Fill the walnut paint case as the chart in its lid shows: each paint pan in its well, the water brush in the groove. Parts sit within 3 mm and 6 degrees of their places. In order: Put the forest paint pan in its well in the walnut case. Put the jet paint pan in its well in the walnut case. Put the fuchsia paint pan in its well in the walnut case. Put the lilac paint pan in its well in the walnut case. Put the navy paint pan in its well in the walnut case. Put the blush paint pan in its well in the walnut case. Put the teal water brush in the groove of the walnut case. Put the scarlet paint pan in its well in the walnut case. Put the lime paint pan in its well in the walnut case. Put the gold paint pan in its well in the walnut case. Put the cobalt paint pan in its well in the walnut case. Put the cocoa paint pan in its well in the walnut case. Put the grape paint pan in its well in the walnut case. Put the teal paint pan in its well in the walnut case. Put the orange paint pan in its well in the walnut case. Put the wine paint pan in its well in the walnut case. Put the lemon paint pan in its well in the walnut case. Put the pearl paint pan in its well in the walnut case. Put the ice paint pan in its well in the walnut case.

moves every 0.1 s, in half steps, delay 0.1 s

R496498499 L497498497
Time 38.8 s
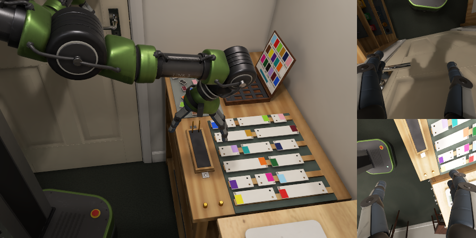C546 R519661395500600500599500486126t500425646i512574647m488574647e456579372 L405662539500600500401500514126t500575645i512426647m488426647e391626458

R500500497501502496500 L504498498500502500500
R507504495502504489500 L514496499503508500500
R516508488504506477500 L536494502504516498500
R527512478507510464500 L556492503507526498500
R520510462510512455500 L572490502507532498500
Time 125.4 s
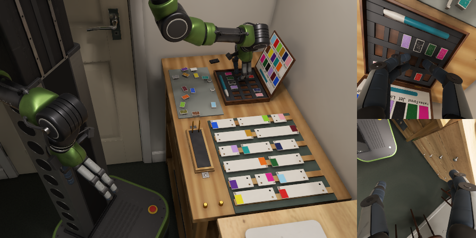C546 R449671357531593483583464456126t500425646i512574647m488574647e372605400 L569707519500600500458500591024t500521645i512479647m488480647e497626479

L384496428500442500500
L383498430499442502500
L383500430499442502500
L383502430498442499500
L383506430499444497500
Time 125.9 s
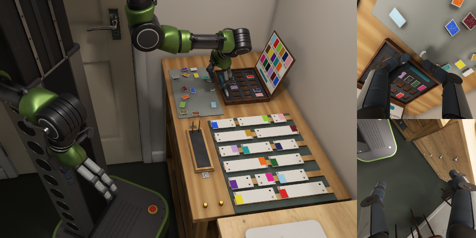C546 R449671356531593483582464456126t500425646i512574647m488574647e372605400 L544706503500600501424500565024t500521645i512479647m488480647e476630472

L383508430498446495500
L385510431497450492500
L393514437499454493500
L407516444497460496500
L431518459497472501500
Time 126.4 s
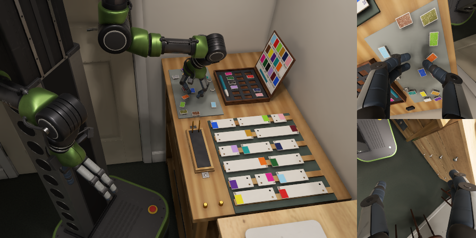C546 R449671356532593483582464456126t500425646i512574647m488574647e372605400 L520708489505600501405504531024t500521645i512479647m488480647e452629468

L455516473498482504500
L478510487
hold
hold
hold
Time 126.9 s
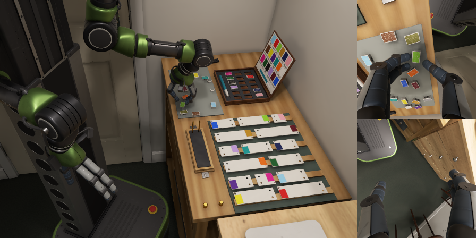C546 R449671356532593483582464456126t500425646i512574647m488574647e372605400 L510711483504600501402503517024t500521645i512479647m488480647e444627467

hold
hold
hold
L503502499
hold
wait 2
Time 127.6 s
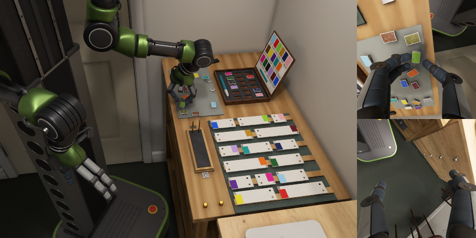C546 R449671356532593483582464456126t500425646i512574647m488574647e372605400 L510711483504600501402503517024t500521645i512479647m488480647e445627467

L504504497498500499500
L505510494497500501500
L504518496498500504500
L504524497
L503522499500498504500
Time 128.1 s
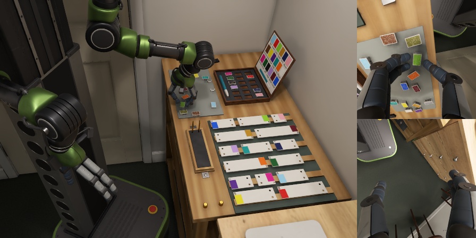C546 R449671356532593483582464456126t500425646i512574647m488574647e372605400 L510713482503600500402503517024t500521645i512479647m488480647e446628468

L501518498
L500510500
L500504500499500502500
hold
Lt500501500
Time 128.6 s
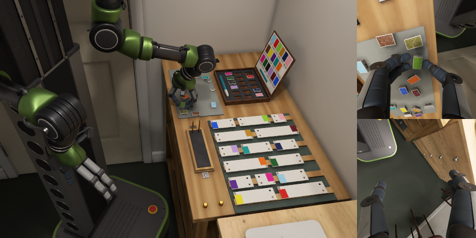C546 R449671356532593483582464456126t500425646i512574647m488574647e372605400 L511716482501600500401501516024t500521645i512479647m488480647e449628468

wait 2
Lt500496500i500505500m500505500
hold
Lt500496500i500505500m500505500
Lt500499500i500501500m500502500
Lt500496499i500503499m500504499
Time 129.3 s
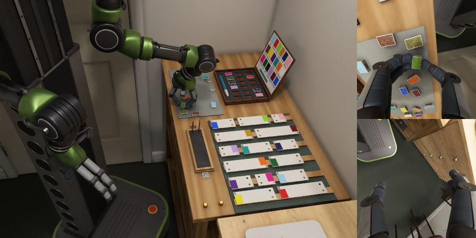C546 R449671356532593483582464456126t500425646i512574647m488574647e372605400 L511716482500600500401500517018t500518645i512483647m488483647e449628468

Lt500495498i500504498m500505498
L500490500499500497500m500506498
L500472500501502494500i500504499
L504462502501504489500m500504499
L511468505502506492500
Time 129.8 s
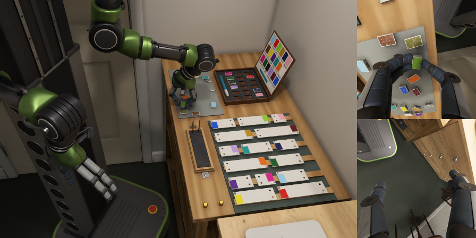C546 R449671356532593483582464456126t500425646i512574647m488574647e372605400 L511714482502600499401502517015t500517645i512484646m488484646e447628468

L529478514501514494500
L554484527501524498500
L579486540502536501500
L598490549503544504500
L609492555504550504500
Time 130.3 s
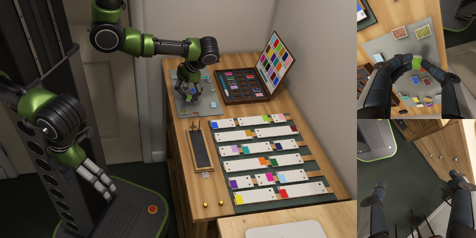C546 R449671356532593483582464456126t500425646i512574647m488574647e372605400 L518709486506600499405506530015t500517645i512484646m488484647e451629468

L612494558503552504500
L612494558503554504500
L610496558503556504500
L611496556504556502500
L611498556502556501500
